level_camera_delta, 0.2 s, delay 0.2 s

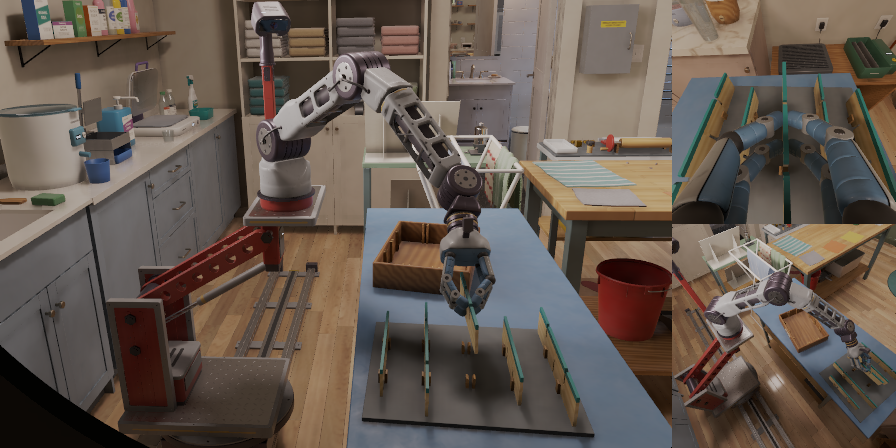R 229 494 948, -5 64 -77, -100 1 8, 0, tips 18 -6 146, 18 9 147, -18 9 146, -18 -7 146. Base. Camera 620, -1 33 94, 100 2 0

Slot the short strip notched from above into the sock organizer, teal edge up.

R500496592499469500500t500514493i500479490m500480490r500518491 B500500500
